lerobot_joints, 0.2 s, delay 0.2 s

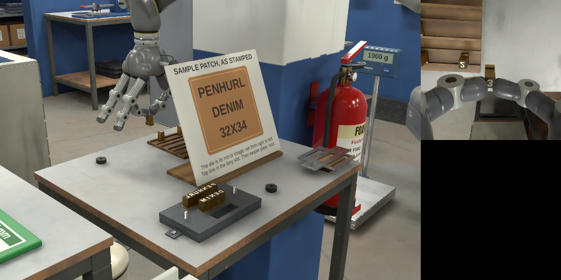R joints 31 59 8 60 -28 71 -94, 705 -322 96, 2 -1 -100, 62 79 0, 5, tips 0 -16 158, 30 110 168, 0 12 161, -30 117 163. Torso joints 792. Base. Camera 418 760 446, 11 -93 -35, -99 -12 1
{"j1.pos": 30.6, "j2.pos": 58.9, "j3.pos": 8.1, "j4.pos": 59.8, "j5.pos": -27.8, "j6.pos": 71.5, "j7.pos": -94.4, "grip.pos": 3, "thumb_x.pos": 0.0, "thumb_y.pos": -15.7, "thumb_z.pos": 158.0, "index_x.pos": 30.3, "index_y.pos": 110.3, "index_z.pos": 167.9, "middle_x.pos": 0.0, "middle_y.pos": 12.1, "middle_z.pos": 160.6, "ring_x.pos": -30.3, "ring_y.pos": 117.4, "ring_z.pos": 163.4, "t1.pos": 791.6, "forward.pos": 0.0, "left.pos": 0.0, "turn_left.pos": 0.0}

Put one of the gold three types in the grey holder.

{"j1.pos": 23.2, "j2.pos": 58.2, "j3.pos": 8.4, "j4.pos": 62.1, "j5.pos": -27.3, "j6.pos": 67.8, "j7.pos": -85.7, "grip.pos": 0, "thumb_x.pos": 0.0, "thumb_y.pos": -14.2, "thumb_z.pos": 157.0, "index_x.pos": 30.3, "index_y.pos": 110.3, "index_z.pos": 168.0, "middle_x.pos": 0.0, "middle_y.pos": 8.1, "middle_z.pos": 158.6, "ring_x.pos": -30.3, "ring_y.pos": 117.8, "ring_z.pos": 163.2, "t1.pos": 791.7, "forward.pos": 0.2, "left.pos": 0.0, "turn_left.pos": 0.0}
